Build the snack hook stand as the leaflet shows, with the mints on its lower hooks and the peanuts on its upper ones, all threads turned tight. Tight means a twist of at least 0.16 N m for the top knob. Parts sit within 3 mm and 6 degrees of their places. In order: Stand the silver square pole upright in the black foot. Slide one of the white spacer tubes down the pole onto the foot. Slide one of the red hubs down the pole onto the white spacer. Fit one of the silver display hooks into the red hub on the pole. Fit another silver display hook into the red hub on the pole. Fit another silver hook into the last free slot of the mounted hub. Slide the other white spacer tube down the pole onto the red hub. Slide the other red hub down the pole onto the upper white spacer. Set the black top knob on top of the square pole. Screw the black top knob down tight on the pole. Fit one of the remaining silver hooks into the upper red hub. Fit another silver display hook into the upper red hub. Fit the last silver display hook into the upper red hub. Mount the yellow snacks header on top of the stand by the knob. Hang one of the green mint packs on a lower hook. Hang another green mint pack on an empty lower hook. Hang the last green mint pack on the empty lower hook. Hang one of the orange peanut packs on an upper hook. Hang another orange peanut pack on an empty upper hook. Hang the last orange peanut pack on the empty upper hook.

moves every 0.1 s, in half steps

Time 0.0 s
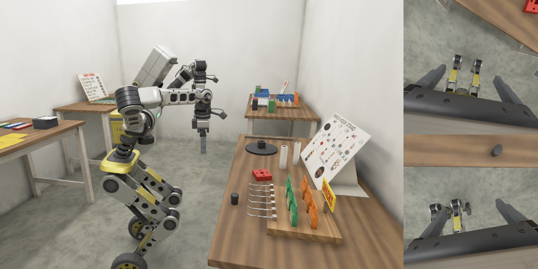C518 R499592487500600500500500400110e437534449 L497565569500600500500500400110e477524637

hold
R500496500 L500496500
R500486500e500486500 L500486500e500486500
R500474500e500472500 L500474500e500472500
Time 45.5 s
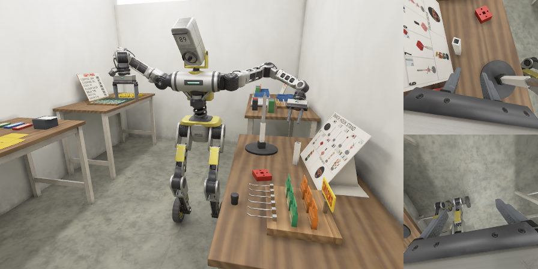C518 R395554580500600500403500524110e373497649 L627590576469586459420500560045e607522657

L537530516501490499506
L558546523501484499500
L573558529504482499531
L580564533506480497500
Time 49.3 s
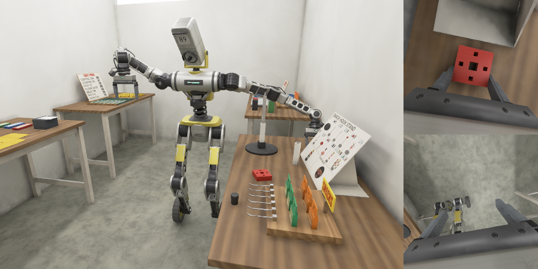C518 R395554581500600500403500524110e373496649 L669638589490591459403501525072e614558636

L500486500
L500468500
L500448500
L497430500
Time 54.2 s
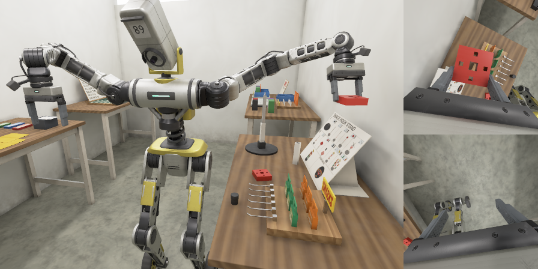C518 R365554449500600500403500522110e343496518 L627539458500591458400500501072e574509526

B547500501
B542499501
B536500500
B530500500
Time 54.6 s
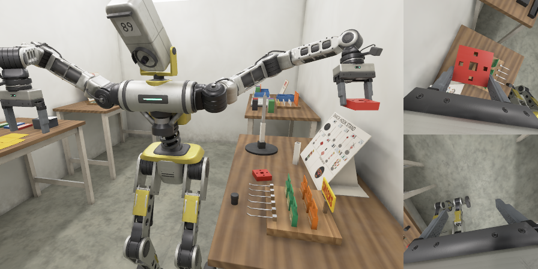C518 R361554432500600500403500522110e338496499 L623539442500591458400500501072e570509508

B523500500
B516500500
B509500500
B503500501
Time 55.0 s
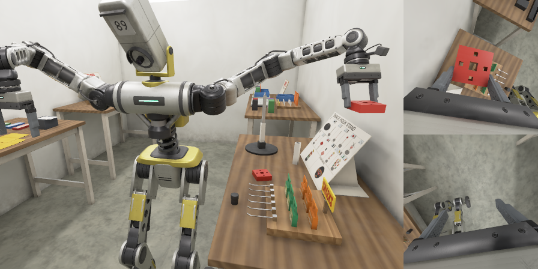C518 R359555423500600500403500522110e337496492 L621539433500591458400500501072e568509500

B500500505
B499500512
B500500519
B501500525
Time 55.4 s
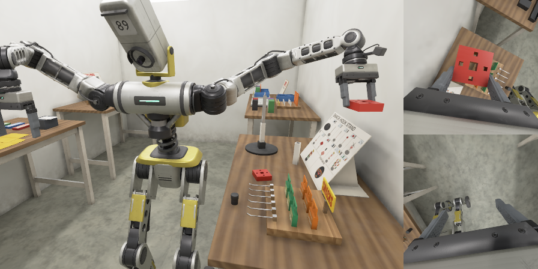C518 R362554420500600500402500519110e337496488 L623539438501591458400500498072e568509504

R501500499 L501500501 B501500532
B500500539
L500500503 B500500544
B500500550
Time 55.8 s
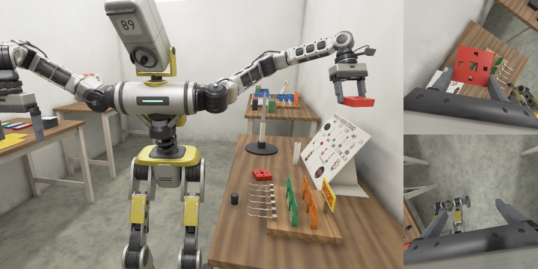C518 R370554410500600500400500508110e338496474 L628539458506591458401500487072e566510516

B500500555
B500500560
R500500500 B500500565
B500500570
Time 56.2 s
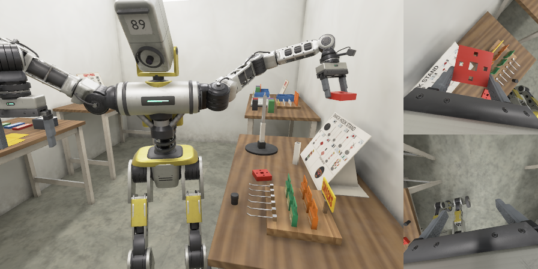C518 R386554395500600500401500490110e343496453 L631539489513591460405500469072e559510536

R501500499 L500498503 B500500573
B500500576
B500500579
B500500581
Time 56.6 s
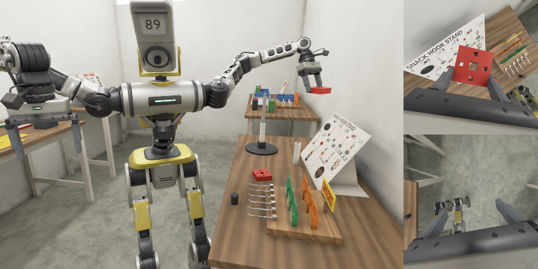C518 R410554382500600500406500467110e355496428 L626539530522591464415500448072e546510558

B500500582
B500500583
B500500584
B500500585
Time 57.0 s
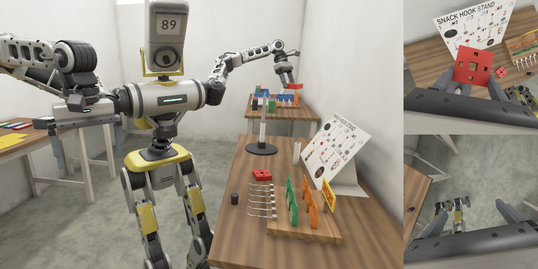C518 R439554374500600500417500444110e374496404 L611539571530591471430500428072e526510578

B500500584
B500500582
B500500580
B500500578
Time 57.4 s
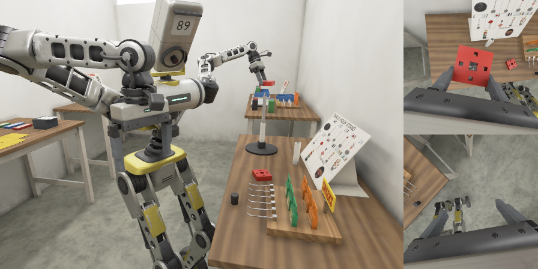C518 R469554373500600500433500425110e398496386 L586539607537591479451500413072e502510593

B500500575
B500500572
B500500568
B500500563
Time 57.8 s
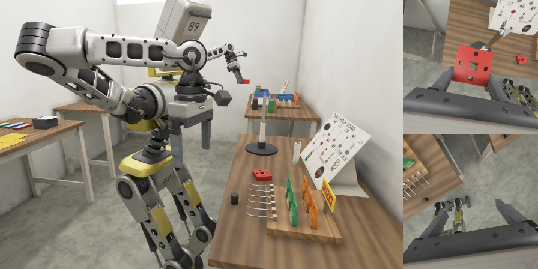C518 R494554379500600500451500413110e422496376 L557539633540591488471500404072e478510600

L501500499 B500500559
R499500499 B500500554
B500500548
B500500542
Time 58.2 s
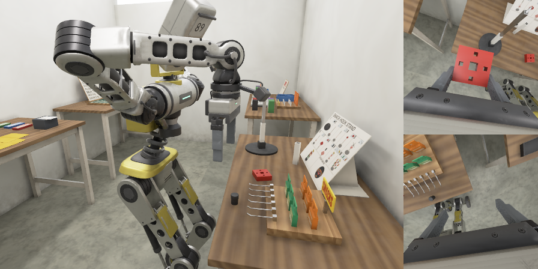C518 R512554386500600500467500406110e442496372 L532539648542591495487500401072e459510602

B500500536
B500500530
L501498499 B500500523
R499500499 B500500517
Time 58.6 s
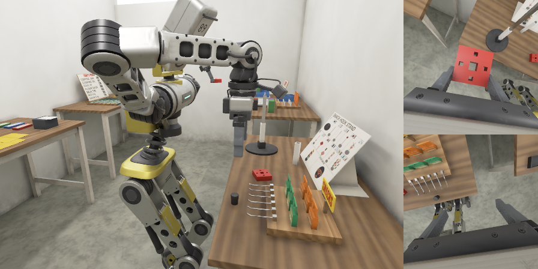C518 R522554392500600500476500403110e453496371 L517539654542591499497500400072e449510602

L504500499 B500500510
B502500503
B512500500
B525500500
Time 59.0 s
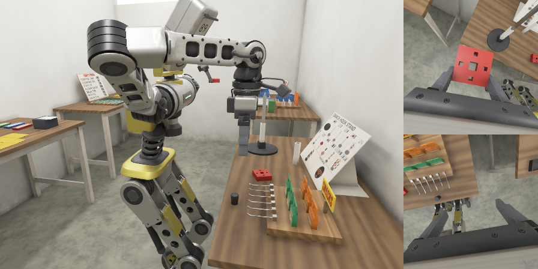C518 R524554393500600500477500403110e456496370 L515539655542591499498500400072e449510602

R504502499 B533500500
B529500500
L497498500 B515500499
B503500491
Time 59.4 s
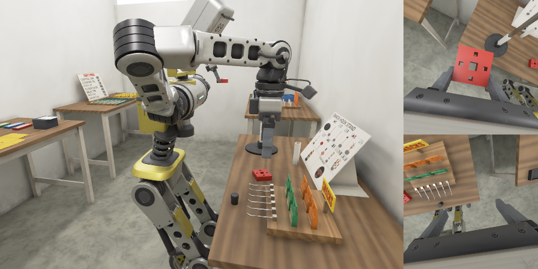C518 R536555390500600500477500403110e467496368 L528539652542591499498500400072e460509599

B498500475
R499500499 L501500499 B498500457
R500502497 B500500445
L503500497 B500500440
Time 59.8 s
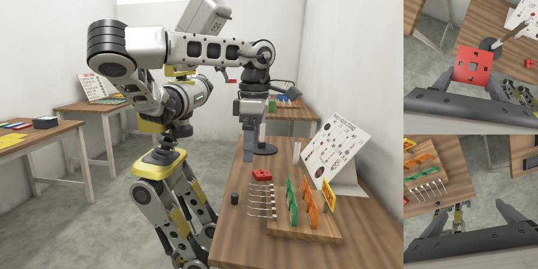C518 R524554383500600500466500406110e453496369 L546539644542591495487500401072e472510600

B500500443
L500498500 B500500452
B501500468
L499500501 B500500486
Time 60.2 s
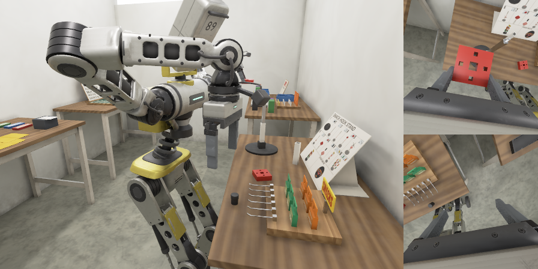C518 R508554376500600500453500412110e436497372 L568539631540591489473500404072e489509598

R501500501 L496500504
R501500501
hold
hold
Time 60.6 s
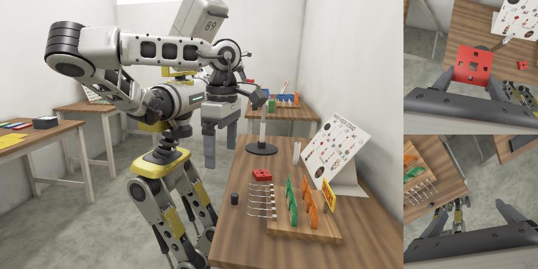C518 R508554376500600500453500412110e436496372 L568539631540591489472500404072e489510598

hold
hold
L508502483500496500500e496508501
L519504466500490500500e493518504
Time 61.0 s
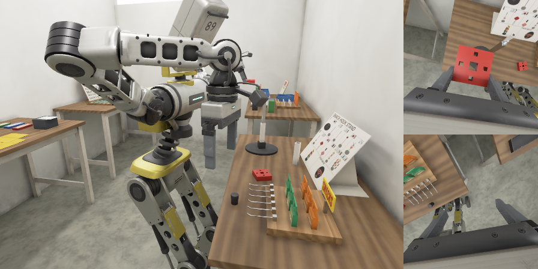C518 R508555376500600500453500412110e436496372 L569539629541591489475500403072e488510598

L530504446500486500500e496530510
L539506432500482500500e504540515
L541506426500480500500e513540515
L543506424499480499500e519518510
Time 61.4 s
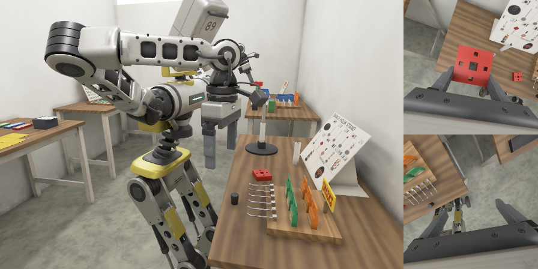C518 R508555376500600500453500412110e436496372 L577541614542591496488501401072e489518601

L543506424499480499500e517494503
L540506427499480501500e520482500
L532506442499484501500
L523504459499488499500
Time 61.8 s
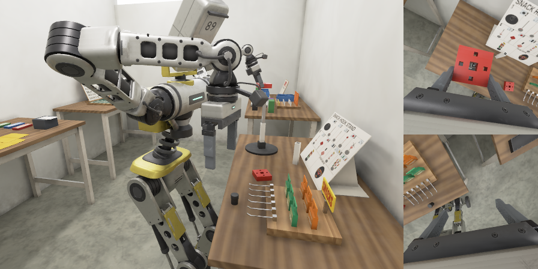C518 R508555376500600500453500412110e436496372 L585542600541591501501501400072e494515601

L512502479
L504500493500498500500
hold
hold
hold
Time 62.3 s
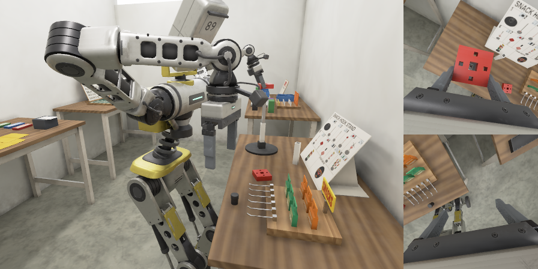C518 R508554376500600500453500412110e436496372 L586542598542591502503500400072e495514601

L500518500500502500500
L503534500
L501528501501502499500
L500516500
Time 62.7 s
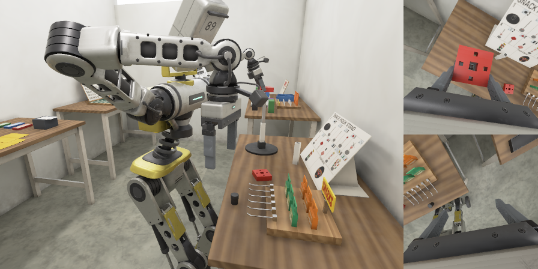C518 R508554376500600500453500412110e436496372 L587547599542591502502501400072e494516601

L499512499
L500514500
L499516501
L500516500
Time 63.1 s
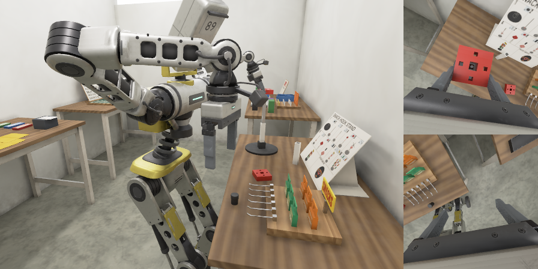C518 R508554376500600500453500412110e436496372 L587550599542591502502501400072e493517601

L500514500
L500512500
L500510500
L500508500
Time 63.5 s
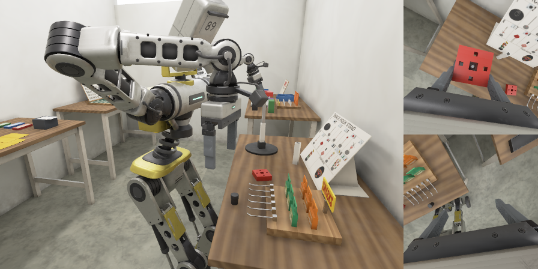C518 R508554376500600500453500412110e436496372 L587553599542591502502501400072e493517601

L500504500
hold
hold
L500512500
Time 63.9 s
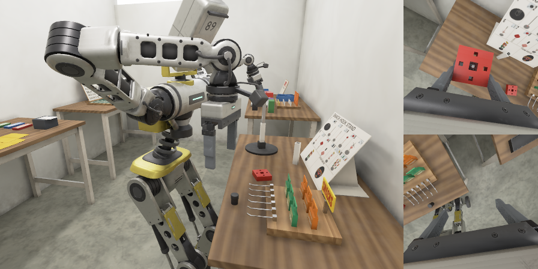C518 R508554376500600500453500412110e436496372 L587554599542591502502501400072e493518601

L500526500
L500542500
L500556500
L500568500
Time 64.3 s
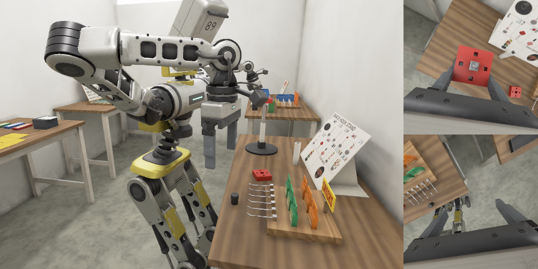C518 R508554376500600500453500412110e436496372 L587565599542591502502501400072e492519602

L499576499500498500500
L499578499
L500578500
L500578500
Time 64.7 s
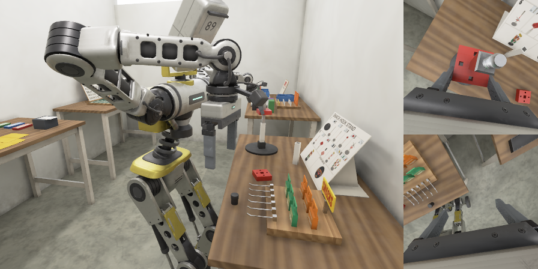C518 R508554376500600500453500412110e436496372 L587582599542591502503501400072e492522602

L500574500
L500558500500498500500
L500540500e507514504
L500524500e503510503
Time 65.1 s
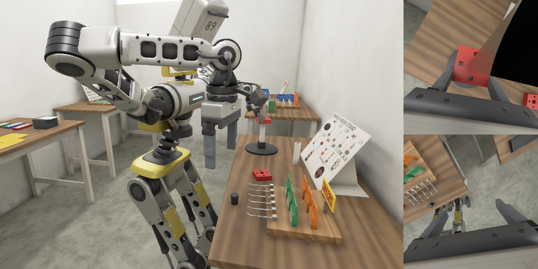C518 R508554376500600500453500412110e436496372 L587594599542591502504501400072e495524603

L500512500
L497506500
hold
L500504500
